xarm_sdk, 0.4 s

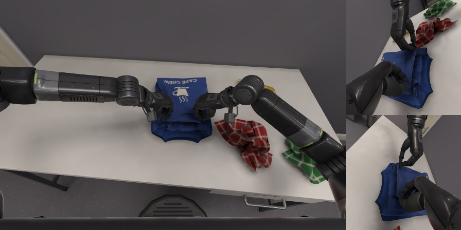R 427 -121 945, 0 -1 -100, 46 89 0, 0, tips 15 44 122, 21 57 125, 4 57 124, -12 53 122, -27 55 109. L 435 35 946, 0 0 -100, -57 82 0, 0, tips 15 -44 122, 21 -58 125, 4 -54 124, -12 -52 122, -28 -54 109. Base. Head 0 54. Camera 65 0 1474, 58 0 -81, 0 -100 0
right.set_servo_cartesian([426.8, -121.1, 945.1, -179.7, 0.3, 152.7])
right.set_gripper_position(0)
right.move_thumb(15.4, 43.8, 121.8)
right.move_index(20.5, 57.5, 124.6)
right.move_middle(4.0, 57.3, 123.9)
right.move_ring(-12.2, 53.5, 122.0)
right.move_little(-27.4, 55.3, 109.4)
left.set_servo_cartesian([434.6, 34.8, 946.1, -179.8, 0.0, -145.2])
left.set_gripper_position(0)
left.move_thumb(15.4, -43.9, 122.3)
left.move_index(21.2, -58.0, 125.0)
left.move_middle(4.2, -53.7, 124.1)
left.move_ring(-12.3, -52.0, 121.6)
left.move_little(-27.7, -53.6, 109.3)
base.move(0.0, 0.0, 0.0)
head.move(-0.1, 54.4)

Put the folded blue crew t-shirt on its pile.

right.set_servo_cartesian([409.6, -120.8, 940.4, -179.7, 0.2, 152.8])
right.set_gripper_position(3)
right.move_thumb(15.9, 48.0, 120.6)
right.move_index(20.3, 52.2, 122.7)
right.move_middle(4.1, 56.3, 123.5)
right.move_ring(-12.2, 53.4, 122.0)
right.move_little(-27.4, 55.2, 109.4)
left.set_servo_cartesian([414.9, 35.6, 941.3, -179.9, -0.1, -145.3])
left.set_gripper_position(1)
left.move_thumb(16.2, -49.8, 120.2)
left.move_index(20.7, -51.4, 122.8)
left.move_middle(4.2, -53.8, 124.1)
left.move_ring(-12.3, -51.9, 121.6)
left.move_little(-27.6, -54.0, 109.4)
base.move(0.0, 0.2, 0.0)
